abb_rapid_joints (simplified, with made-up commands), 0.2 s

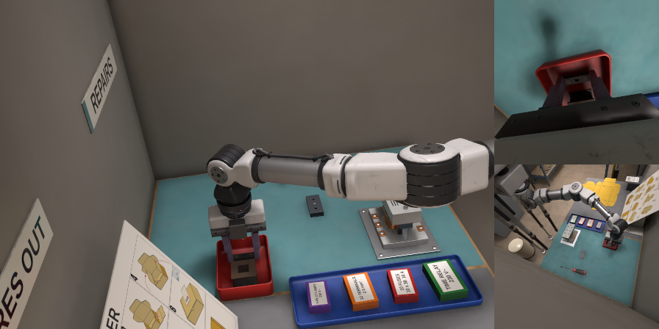R joints -25 96 101 59 -101 -83 -122, 901 -47 22, 0 0 -100, -100 1 0, 46. Torso joints 620. Base. Camera 846 821 785, 2 -85 -53, -99 6 -13
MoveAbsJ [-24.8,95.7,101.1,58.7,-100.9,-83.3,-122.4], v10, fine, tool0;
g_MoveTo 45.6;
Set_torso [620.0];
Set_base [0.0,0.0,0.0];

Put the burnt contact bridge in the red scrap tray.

MoveAbsJ [-24.8,95.3,101.2,58.7,-100.6,-82.9,-122.4], v30, fine, tool0;
g_MoveTo 39.7;
Set_base [-0.1,-0.1,0.0];
